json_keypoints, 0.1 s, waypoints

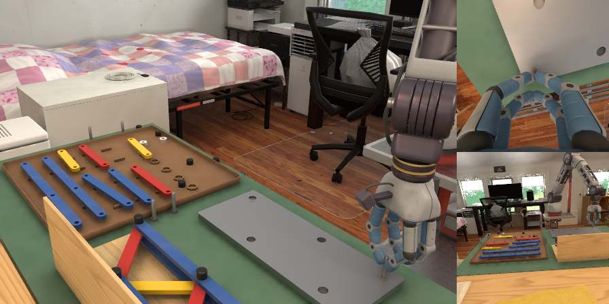R 798 216 52, 0 0 -100, -27 -96 0, 3, tips 18 -9 147, 18 10 147, -18 6 146, -18 -6 146. Base. Camera 1381 514 508, -57 -71 -42, -78 62 1
{"arm": {"points": [798.5, 216.1, 171.7, 801.3, 227.1, 51.7, 795.2, 205.1, 51.7], "thumb": [18.4, -9.1, 146.7], "index": [18.4, 9.7, 147.1], "middle": [-18.4, 5.9, 145.8], "ring": [-18.4, -5.5, 145.7]}, "base": [0.0, 0.0, 0.000]}

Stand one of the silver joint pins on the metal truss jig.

{"arm": {"points": [799.3, 216.2, 171.7, 800.9, 225.7, 51.7, 795.5, 206.5, 51.7], "thumb": [18.4, -9.1, 146.3], "index": [18.4, 9.3, 146.6], "middle": [-18.4, 5.4, 145.3], "ring": [-18.4, -5.1, 145.3]}}
